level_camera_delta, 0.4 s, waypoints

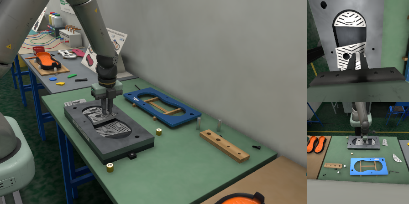R -167 464 907, -6 100 7, 82 0 57, 12. Base. Camera 538, 2 42 91, 100 -4 0

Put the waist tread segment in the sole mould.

R500512499501500502488 B500499500
